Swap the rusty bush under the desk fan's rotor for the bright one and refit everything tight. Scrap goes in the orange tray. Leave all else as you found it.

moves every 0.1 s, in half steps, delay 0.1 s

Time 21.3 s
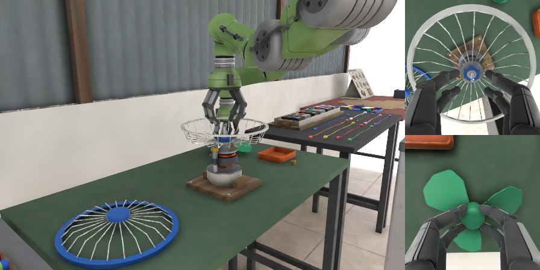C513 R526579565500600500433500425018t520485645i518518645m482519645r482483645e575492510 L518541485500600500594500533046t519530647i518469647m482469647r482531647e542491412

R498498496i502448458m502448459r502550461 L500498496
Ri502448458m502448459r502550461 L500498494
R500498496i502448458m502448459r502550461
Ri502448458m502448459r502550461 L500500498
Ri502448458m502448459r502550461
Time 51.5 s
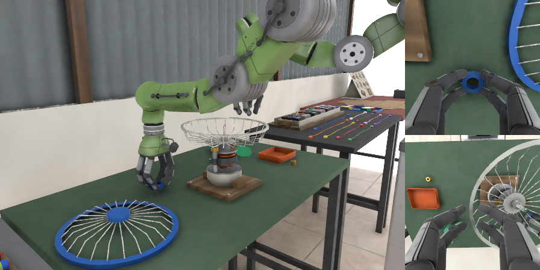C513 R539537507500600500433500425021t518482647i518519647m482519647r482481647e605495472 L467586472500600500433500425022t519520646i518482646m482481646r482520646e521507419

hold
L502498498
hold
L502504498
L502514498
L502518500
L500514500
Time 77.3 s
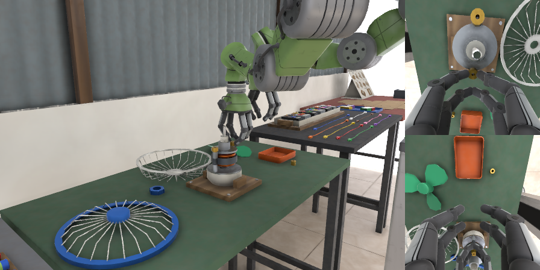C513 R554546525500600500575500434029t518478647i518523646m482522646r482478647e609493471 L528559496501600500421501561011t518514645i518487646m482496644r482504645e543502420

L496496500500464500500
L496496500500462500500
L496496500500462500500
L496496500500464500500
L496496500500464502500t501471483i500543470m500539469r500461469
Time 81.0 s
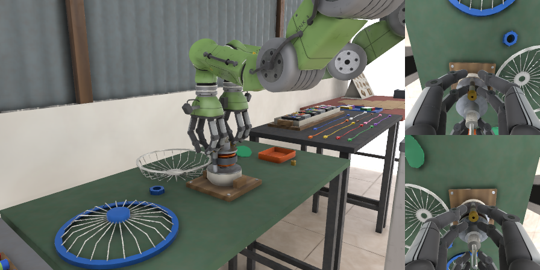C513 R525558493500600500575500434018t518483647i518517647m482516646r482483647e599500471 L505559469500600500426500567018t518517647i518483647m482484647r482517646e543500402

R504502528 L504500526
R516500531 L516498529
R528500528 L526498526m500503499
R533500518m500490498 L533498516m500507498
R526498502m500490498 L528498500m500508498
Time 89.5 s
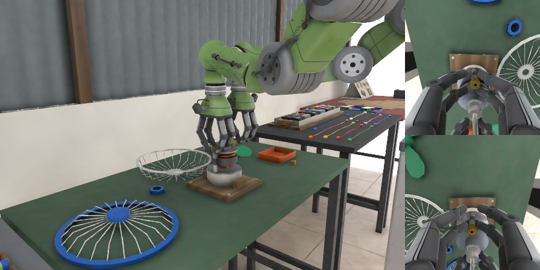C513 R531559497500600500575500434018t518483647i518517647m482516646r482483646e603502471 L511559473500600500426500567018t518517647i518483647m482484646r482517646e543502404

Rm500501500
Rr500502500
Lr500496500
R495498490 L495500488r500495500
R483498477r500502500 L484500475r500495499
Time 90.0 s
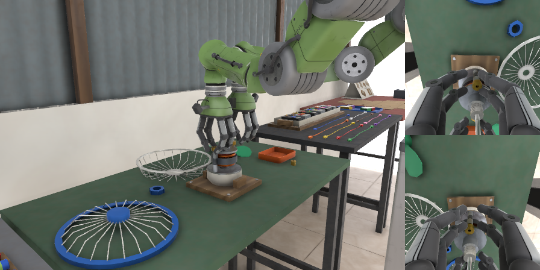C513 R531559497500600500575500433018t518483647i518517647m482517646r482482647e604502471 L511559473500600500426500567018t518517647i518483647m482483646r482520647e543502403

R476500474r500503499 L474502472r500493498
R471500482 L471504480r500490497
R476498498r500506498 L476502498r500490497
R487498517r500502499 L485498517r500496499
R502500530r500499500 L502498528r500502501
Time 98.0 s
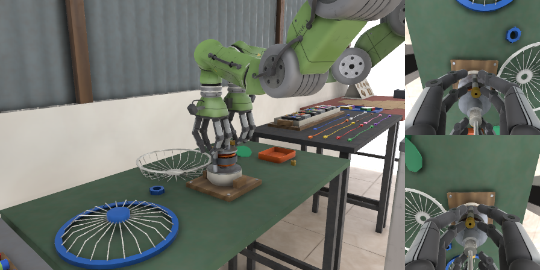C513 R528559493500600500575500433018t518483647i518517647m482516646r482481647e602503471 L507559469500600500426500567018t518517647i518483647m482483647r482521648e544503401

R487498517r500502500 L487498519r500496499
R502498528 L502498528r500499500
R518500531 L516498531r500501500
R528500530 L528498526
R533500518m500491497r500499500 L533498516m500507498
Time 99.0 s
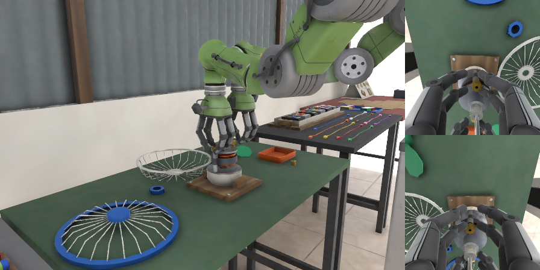C513 R531558496500600500575500433018t518483647i518517647m482516646r482480647e604503471 L510559472500600501426500567018t518517647i518483647m482484646r482522648e543503403

R471500484m500501500r500505499 L471502482r500493499
R476500500r500506499 L476500500r500492498
R485498519r500502499 L487498519r500497499
R502498528 L502498528
R518500531 L518498531r500501500
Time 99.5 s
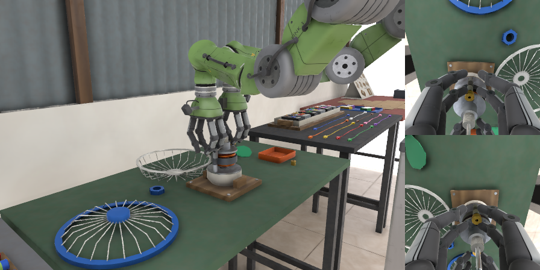C513 R525558495500600500575500434018t518483647i518517647m482519647r482484646e598502472 L504559471500600500426500567018t518517647i518483647m482483647r482516646e542503404

R528500528r500499500 L528498526
R533500518m500490498 L533498516m500507499
R528500502m500490498 L526498500m500507498
R517500481m500496499 L517500481m500503499
R506498476m500499500 L508500474m500500499
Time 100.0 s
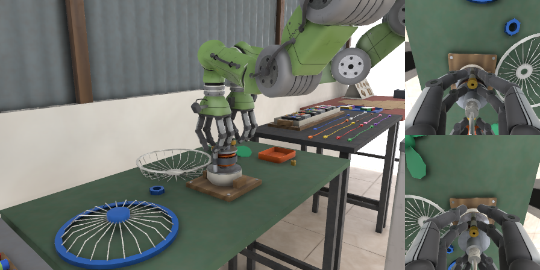C513 R531558499500600500575500433018t518483647i518517647m482516646r482483646e602503472 L511559475500600500426500567018t518517647i518483647m482484646r482517646e542503405

R503498484m500501500 Lm500499501
Lm500499501
Lr500496500
Rm500501500r500502500
R495498490r500503500 L493500488r500495499
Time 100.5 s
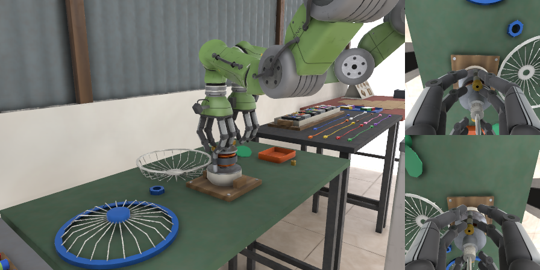C513 R532558497500600500575500433018t518483647i518517647m482516646r482481647e604503471 L511559473500600500426500567018t518517647i518483647m482483647r482520647e543503403

R483498477 L484500475
R474498474 L474502472r500494498
R469500482r500506499 L471502480r500491498
R476500498r500506498 L476500498r500490497
R487498517r500502499 L487498517r500496499
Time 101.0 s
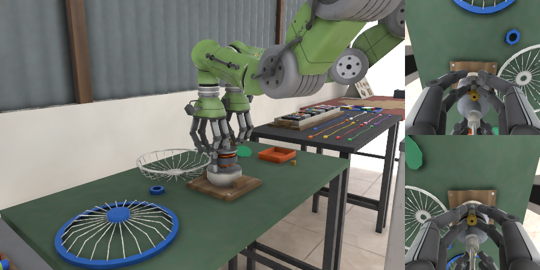C513 R526558493500600500575500434018t518483647i518517647m482517646r482483647e600503471 L506559469500600500426500567018t518517647i518483647m482483647r482516647e543503401

R502498530r500499500 L502498528r500501500
R516498533 L518500531r500503501
R528500528 L528498526m500502499
R533500516m500490498 L531498516m500506498
R526500498m500490498 L526498498m500506498r500501500
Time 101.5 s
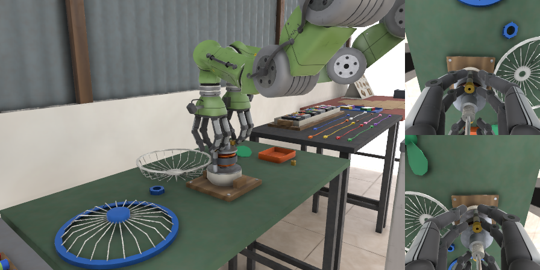C513 R529558499500600500575500434018t518483647i518517647m482521647r482484647e600503472 L508559475500600500426500567018t518517647i518483647m482480647r482516647e541503406

R515500479m500497499 L515500479m500502499
R500498468 L500498468
R486498465m500501500 L486498465m500499500
R476498474 L476502472
R473500486 L473504484r500492498
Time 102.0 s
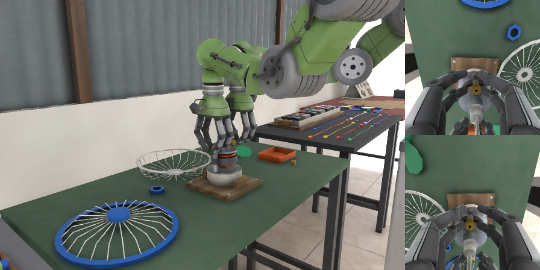C513 R528558494500600500575500433018t518483647i518517647m482516646r482480648e602503471 L508559470500600501426500567018t518517647i518483647m482483646r482522648e544503401

R478500503r500504499 L478500503r500493499
R487498519 L487498519r500498500
R502498530 L502498528
R516498531r500500499 L518500529r500501500
R526500526r500499500 L527498524m500503500
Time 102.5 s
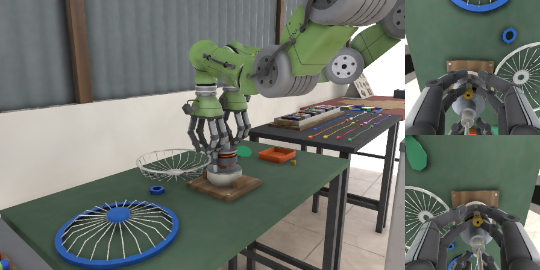C513 R526558497500600500575499434018t518483647i518517647m482524648r482483647e598503472 L505559473500600500426500567018t518517647i518483647m482478647r482516647e541503405

R531500516m500490498r500499500 L529498514m500507499
R526500500m500490498 L524498498m500506499
R515500481m500497500e519496491 L515500479m500502500
R500498468m500501500e508494493 L502498468e507500484
R488498465 L486498467m500499500
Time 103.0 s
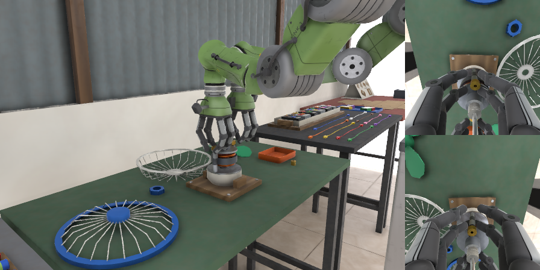C513 R531558497500600500575500434018t518483647i518517647m482515646r482483646e603503471 L511559473500600500426500567018t518517647i518483647m482484647r482518647e543503404

R478498475r500501500 L478502473
R473500484r500505499 L473502484r500492498
R476500502r500505499e484502503 L478500503r500492498e491490513
R487498519r500502500e481498509 L487498519r500497499e493492512
R502498528 L502498528r500501500
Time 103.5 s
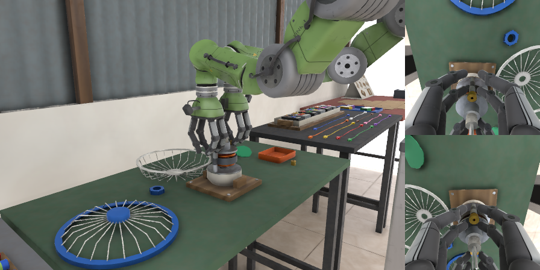C513 R525558494500600500575500434018t518483647i518517647m482517646r482483647e599502472 L505559470500600500426500567018t518517647i518483647m482483647r482516646e543503402

R516500531m500499500r500499500 L516500529
R526500526m500494499 L526498526
R529498516m500490498 L529500514m500507499
R524498498m500490498 L524500498m500507499
R515500479m500497499 L515500479m500502500
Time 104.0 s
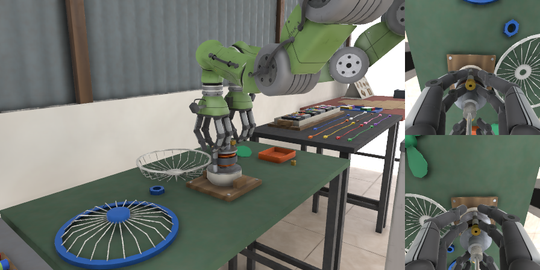C513 R530558500500600500575500434018t518483647i518517647m482517647r482483647e601502472 L510559475500600500426500567018t518517647i518483647m482483647r482517646e542502406

R502500468m500501500 L502498468
R488498465 L486498465m500499500
R478498475r500502500 L478500473r500496499
R473500486 L473500486r500492499
R480500501t500497500i500503500m500503500r500502499 L482500499t500503500i500497500m500496500r500495499
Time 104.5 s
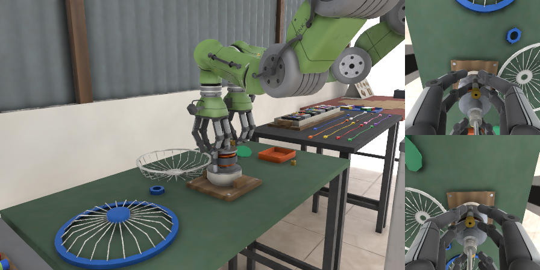C513 R528558493500600500575500433018t518483647i518517647m482517646r482481647e602502471 L507559469500600500426500567018t518517647i518483647m482484647r482520647e544503401

R497498510r500499499 L497500510r500500499
R513498513r500498500 L511498515m500497500r500502500
R517494513r500498500 L515492515
R513494511t500505500i500494500m500496500r500505500 L513494509t500494500i500505500m500506500r500496500
R506500506i500494500r500505500 L508500503m500506500r500495500
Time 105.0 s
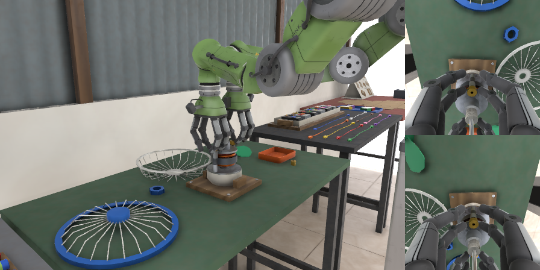C513 R528558496500600500575500434024t518480647i518520647m482519646r482481647e601502471 L507558472500600500426500567023t518520647i518481647m482480647r482519647e542502403

R500504500t500505500i500494500r500505500 L502504500t500494500i500506500m500506500r500495500
Rt500505500i500494500m500501500r500505500 Lt500494500i500506500m500501500r500500499
Rt500505500i500494500r500505500 Lt500494500i500506500
Rt500505500i500494500r500500499 Lt501494500i500506500
Rt500505500i500494500r500499500 Lt501494499i500506499
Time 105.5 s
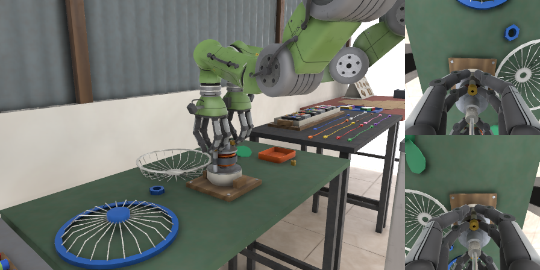C513 R528558496500600500575500434005t518489647i518510647m482519647r482487647e601502472 L508559472500600500426500567004t518509647i518489647m482484647r482517646e542503404

Rt500505500i500494500 Lt500498499i500504499m500502499
Rt500505500 Lt500497498i500505497m500507497r500495498
R500498500500492500500t500502498i500495497m500494498r500506498 L502498498500492500500t500494497i500509496m500512496r500490497
R500496502500478500500t500504498i500493496m500492498r500508498 L504498496500476500500t500491496i500512494m500515494r500487496
R498496502500466500500 L504496496500466500500t500498499i500503499m500505498r500496499
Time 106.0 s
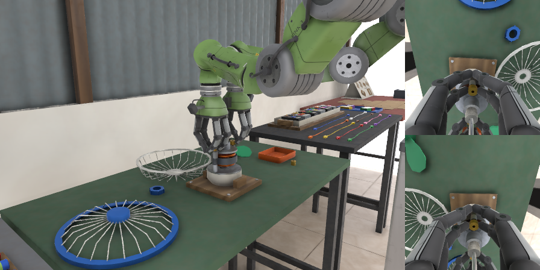C513 R528558496500600500578500437000t518493647i518506647m482518646r482487647e601502472 L508559472500600500423500563000t519506646i518494646m482486646r482516646e542503404

R496496502500462500500r500507498 L506494496500464500500
R496496502500464500500 L506494496500464500500t500499499i500502499
R496494502500464500500 L506496496500462500500
R500488504500474500500i500494498 L500490494500474500500r500496499
R505478510500494502500 L493478490500496500500
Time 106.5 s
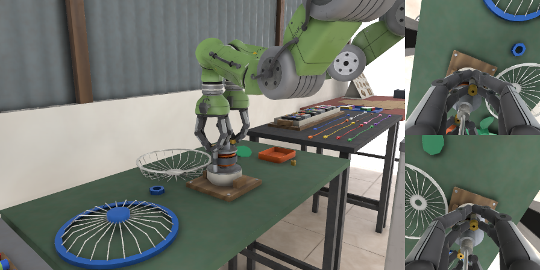C513 R527557497500600500594500466000t518493647i518506647m482518647r482487647e599501472 L509558471500600500406500534000t519506646i518493646m482485646r482517646e543504403

R515496521500514502500t500503498 L477492480500516500500
R526538536500528500500 L458530467500532500500i500503499
R529570544500534498500 L450564463500536500500
R527584544502532500500i500495498 L458584467500532500500
R526588540502530500500t500503499 L464590474500528502500
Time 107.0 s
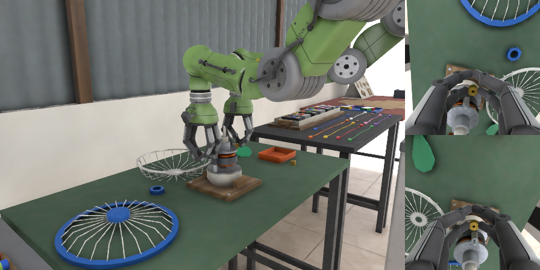C513 R532565506500600499586500449000t518493646i518505647m482518647r482487647e601503473 L500565465501600500415501553000t519506646i518493646m482486646r482517646e543504401

R526586538502530500500 L467592476500528502500
R520572529502524502500 L475580478500522502500
R513552515502512502500 L487556487502510502500
R506528504 L496530496502504502500
R502510498500502500500 L502510498
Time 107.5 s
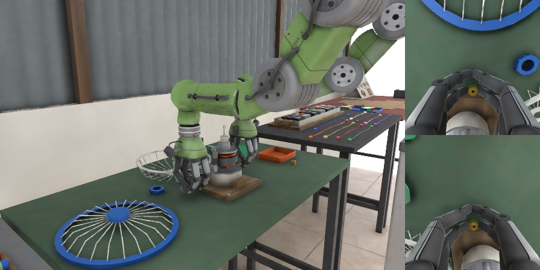C513 R536584513500600500575500434000t518493646i518505647m482518647r482487647e602508474 L493585460501600500426501567000t519506646i518493646m482486646r482517646e541509401

Rt500503498
L502500498
Ri500496498
Rt500502499
hold
R502500500i500496498
hold
R502498500
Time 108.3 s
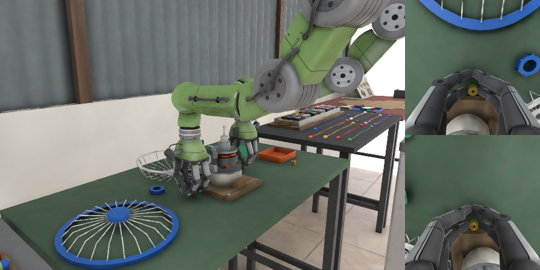C513 R536585513500600500574500433000t518492646i518505647m482518647r482487647e601509474 L493586460500600500426500567000t519506646i518493646m482486646r482517646e541509401

hold
hold
R502510498 L502510500
R502520498 L502520500
R500518498 L500518498
R500510500i500497498 L500510500m500505499
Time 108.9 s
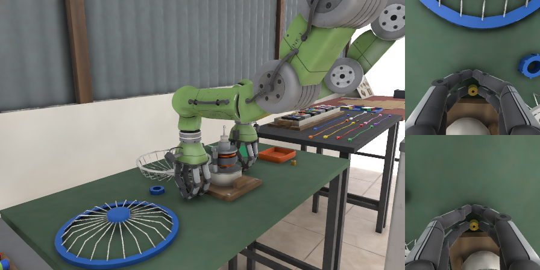C513 R536588513500600500574500433000t518492646i518505646m482518647r482487647e601509475 L493589460500600500426500567000t519506646i518493646m482486646r482517646e541510401

R502506500t500498499i500502499m500496499r500503498 L500506500t500502500i500499499m500502499r500498499
R502506498t500489500i500512500m500501499r500496499 L502504498t500510501i500491501m500497500r500502500
Rt500484501i500518501m500504500r500492500 Lt500514501i500486501m500493500r500504500
Rr500491500 Lt500512500i500487501m500493500r500505500
Rt500494500 Lt500510500i500490500
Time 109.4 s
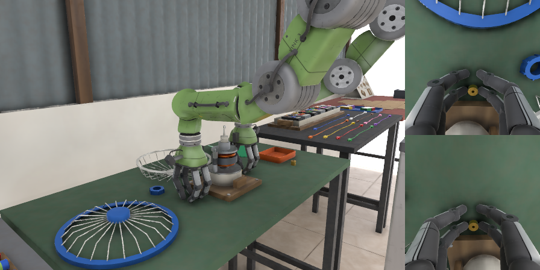C513 R536590513500600500574500433026t518478647i518520647m482521646r482481647e601509475 L493590460500600500426500567021t519519647i518483646m482480646r482520646e541510402

Rt500499500i500503500r500497500 Lt500505500i500493500r500502500
Lt500501500
Li500496500
Lt500498499i500503499m500503499r500497499
R502494500t500498500i500503500m500504500r500497500 L502496498t500497499i500506499m500505499r500495499
R502478500t500492500i500508500m500510500r500491500 L502478500t500504500i500499500m500497500r500503500
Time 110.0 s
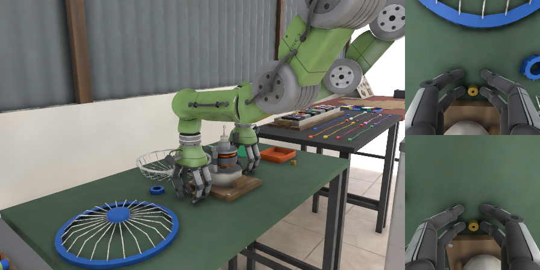C513 R536590513500600500574500433030t518477647i518523647m482522646r482478647e601509475 L493590460500600500426500567030t519522646i518476646m482479646r482522646e541510402

R502460500t500487500i500513500m500514500r500486500 L504454504t500518502i500482502m500481502r500519502
R506454498t500484500i500517500m500517500r500483500 L513438511t500527501i500471501m500470501r500529501
R510458499t500483500i500518500m500518500r500482500 L525432520t500522500i500475500m500475500r500525500
R512460501t500486500i500515500m500515500r500485500 L530430526m500485499
R512460503 L530430528
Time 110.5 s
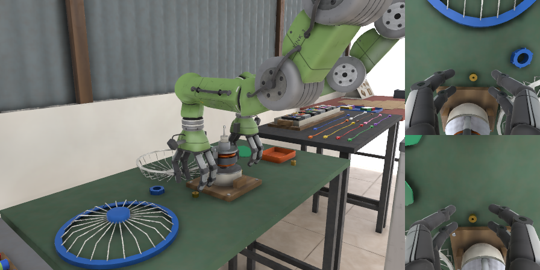C513 R537581514500600500574500433066t518459647i518541647m482540647r482459647e603508474 L496578462500600500426499567074t519546647i518456647m482456647r482544647e542508401

R514462503 L530430528i500498500
R512462503 L530430528
R512462501 L530436526
R512462501 L528444526
R512460501 L528460526
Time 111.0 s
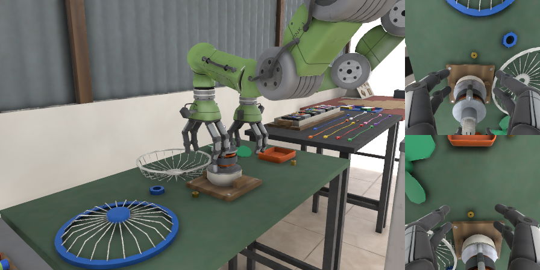C513 R540570514500600500574500433083t518450647i518550647m482549647r482450647e605506472 L504559470499600500426499567084t519550647i518450647m482450646r482550646e542504403

R512462501 L530474526
R512462501 L530484526
R512462501 L530490528
R512460501 L530492526
R512460503 L528492526
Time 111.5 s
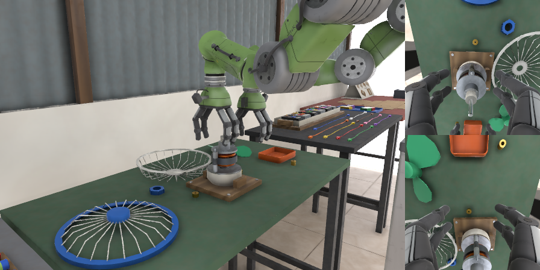C513 R543560515500600500574500433083t518450647i518550647m482550647r482450647e607503472 L512553478500600500426500567084t519550647i518450647m482450646r482550646e542501407

R512462501 L527494524
R512464501 L525496520
R508478499 L517504511
R502492498 L508510505
L502510500
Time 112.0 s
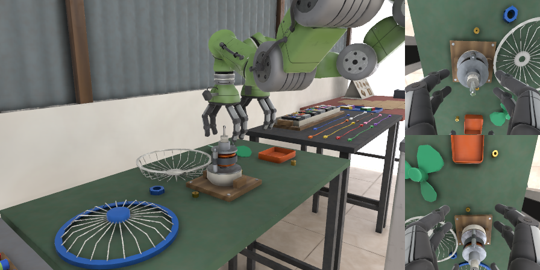C513 R546551516500600500574500433083t518450647i518550647m482550647r482450647e608500471 L518552484500600500426500567084t519550647i518450647m482450646r482550646e542501411

L500508498
hold
hold
hold
L500516500
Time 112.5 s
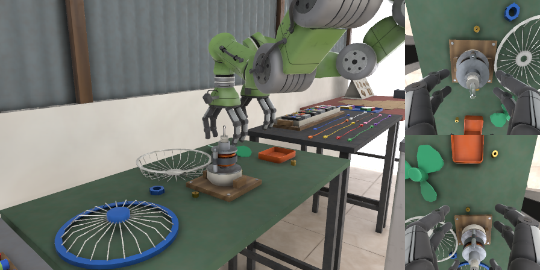C513 R546551516500600500574500433083t518450647i518550647m482550647r482450647e608500471 L518554484500600500426500567084t519550647i518450647m482450646r482550646e542502411

L500534500500498500500
L502536500
L502528498t500496500i500503500m500503500r500497500
L500522498t500491500i500509500m500509500r500491500
L500514498t500488500i500512500m500512500r500488500
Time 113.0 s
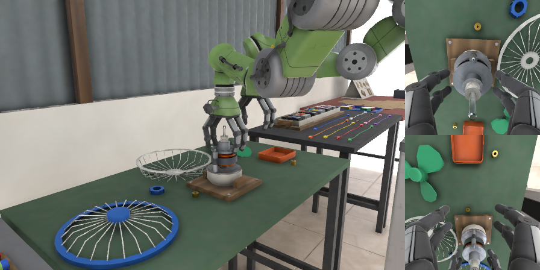C513 R546551516500600500574500433083t518450647i518550647m482550647r482450647e608500471 L518561484500600500425500567080t519547647i518451647m482452646r482549646e542504411

Li500512500m500512500r500488500
Lt500496500i500505500m500505500r500495500
Lt500500499i500501500m500501500r500499500
Lt500491498i500514498m500514498r500486498
Lt500481496i500527494m500527494r500473494
Lt500475494i500535490m500535490r500465490
hold
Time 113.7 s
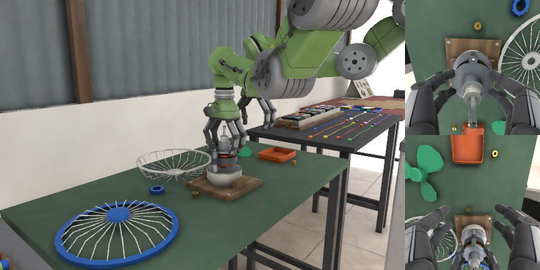C513 R546551516500600500574500433083t518450647i518550647m482550647r482450647e608500471 L518563484500600500425500567060t519538646i518462646m482462646r482538646e542505411

hold
L500488498t499477495
L500474498
L502456498
L502442498
L502432498
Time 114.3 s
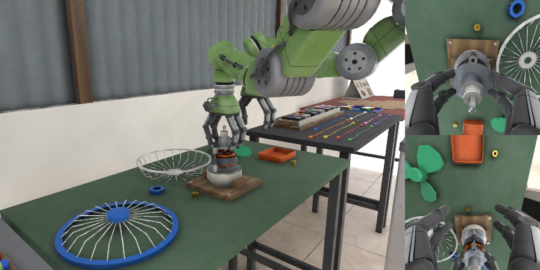C513 R546551516500600500574500433083t518450647i518550647m482550647r482450647e608500471 L518558484500600500425500567059t519537646i518462646m482462646r482537646e542503411

L500430498
L499430488
R496498494 L494436474
R472500466 L486460445
R446502438 L477488418
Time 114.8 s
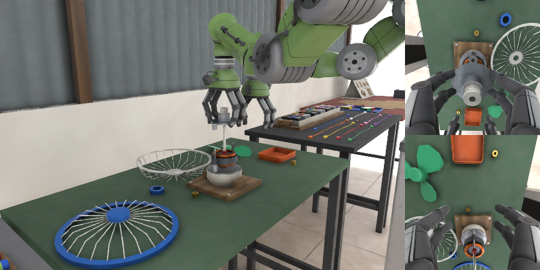C513 R545551515500600500574500433083t518450647i518550647m482550647r482450647e607500471 L517538480500600501425499567059t519537646i518462646m482462646r482537646e542496408

R433502424 L473520414
R433504422e472496502 L477548422
R433504424 L480570433e524518445
R435504426 L484580439e525514452
R438504432e478504499 L486584443e527522458
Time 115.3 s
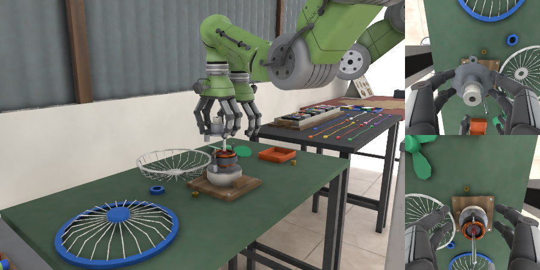C513 R529552497501600500574500433083t518450647i518550647m482550647r482450647e601500472 L511547461500600500426500567059t519537646i518462646m482462646r482537646e547499395

R448506441 L486584443
R470508464 L486582443
R491512487 L486582441
R502512498 L486580443
R502508500 L487576451
